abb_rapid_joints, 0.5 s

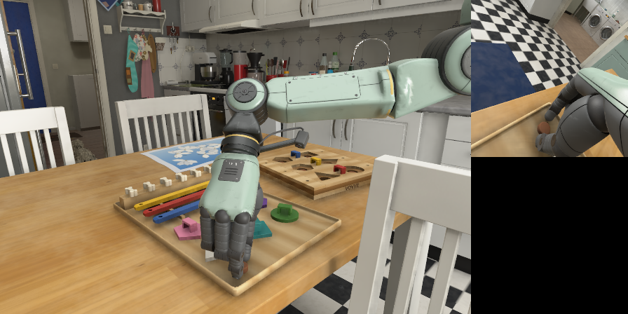R joints -12 16 69 38 -81 -86, 526 227 26, 0 1 -100, -6 100 1, 13, tips 19 34 149, 21 79 150, 8 52 89, -13 49 80. Torso joints 745. Camera 376 633 321, 34 -90 -28, -94 -35 -2
MoveAbsJ [-12.2,16.0,69.4,37.8,-81.2,-85.7], vmax, fine, tool0;
g_MoveTo 12.7;
Set_thumb [19.0,33.5,148.9];
Set_index [20.6,78.6,150.2];
Set_middle [8.0,52.0,89.3];
Set_ring [-13.3,48.7,79.8];
Set_torso [744.8];

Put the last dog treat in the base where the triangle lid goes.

MoveAbsJ [-12.2,15.9,69.1,37.8,-80.8,-85.9], vmax, fine, tool0;
g_MoveTo 3.6;
Set_thumb [19.0,39.6,148.8];
Set_index [20.6,71.9,150.3];
Set_middle [8.0,52.0,89.4];
Set_ring [-13.3,48.7,79.9];
